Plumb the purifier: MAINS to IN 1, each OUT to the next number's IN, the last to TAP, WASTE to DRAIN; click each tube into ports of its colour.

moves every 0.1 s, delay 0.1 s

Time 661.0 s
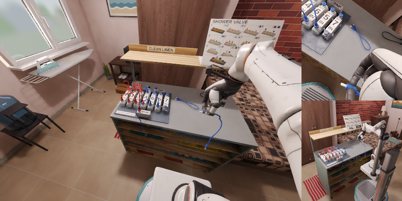C544 R572608330476586455525550583000t525552654i526579656m509564589r486561579l468560572e540537236 E514543

R489525476488524510500
R488528481488524509500
R487530485487525509500
R486530490487524508500
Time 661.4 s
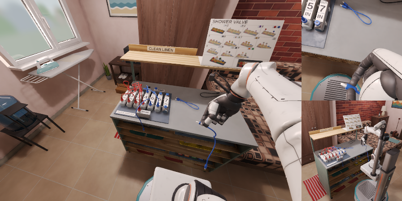C544 R567617322450575457541565564000t525552654i526579656m509564589r486561579l468560572e538537235 E514543

R486531494487524508500
R485532497486524507500
R485531500486523506500
R485530505485523506500
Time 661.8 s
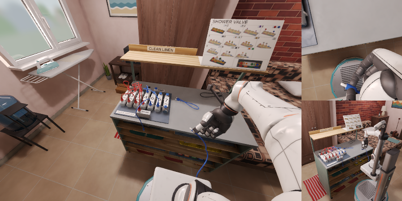C544 R558631319425557468551582527000t525552654i526579656m509564589r486561579l468560572e542536242 E514543

R486529509484524506500
R489525517484523505500
R491519524483523504500
R495509530483522504500
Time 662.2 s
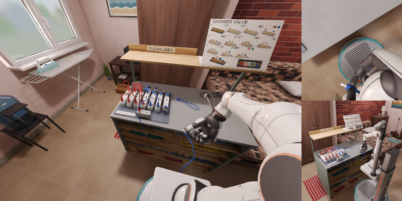C544 R551642325412544485546588489000t525552654i526579656m509564589r486561579l468560572e550536256 E514543

R499503534483522504500
R501500535482521504500
R501499535481521504500
R502498536481521503500
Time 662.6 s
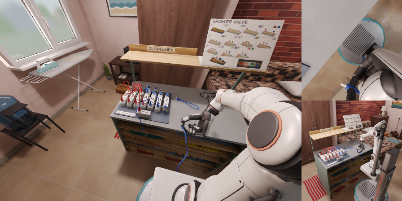C544 R550643339408538501534583456000t525552654i526579656m509564589r486561579l468560572e556538268 E514543

R503498537481520503500
R503499538480519504500
R503499538480519504500
R503499539480518503500
